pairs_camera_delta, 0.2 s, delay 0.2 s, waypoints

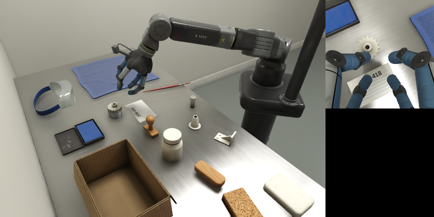R -138 -84 903, -51 72 47, 51 -19 84, 43, tips 0 -30 147, 29 0 147, 0 29 147, -29 0 147. Camera 596, -1 -79 -61

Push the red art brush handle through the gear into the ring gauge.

position x=+38 y=-19 z=+25 rotation rx=+0.0 ry=+21.7 rz=+8.7 grip=-7 thumb thumb_x=+0 thumb_y=+4 thumb_z=-1 index index_x=-5 index_y=+0 index_z=-1 middle middle_x=+0 middle_y=-5 middle_z=-2 ring ring_x=+5 ring_y=+0 ring_z=-2
